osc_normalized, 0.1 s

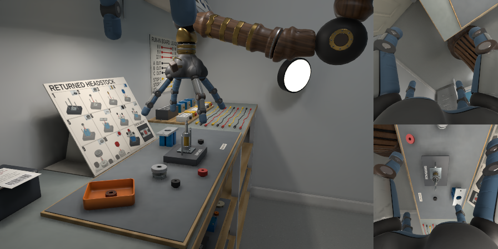R 533 -385 170, 0 1 -100, 57 -82 0, 195, tips 0 -109 179, 137 0 165, 0 107 180, -137 0 165. L 559 205 368, 0 0 -100, 0 -100 0, 195, tips 0 110 179, 110 0 179, 0 -110 179, -110 0 179. Base. Camera 412 435 322, 14 -96 -23, -99 -15 0

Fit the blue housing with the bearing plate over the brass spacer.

[0.000, 0.000, 0.000, 0.000, 0.000, 0.000, -1.00, 0.000, 0.000, 0.000, 0.000, 0.000, 0.000, 0.000, 0.000, 0.000, 0.000, 0.000, 0.000, 0.000, 0.000, 0.000, 0.000, 0.000, 0.000, -1.00, 0.000, 0.000, 0.000, 0.000, 0.000, 0.000, 0.000, 0.000, 0.000, 0.000, 0.000, 0.000, 0.000, 0.000, 0.000]
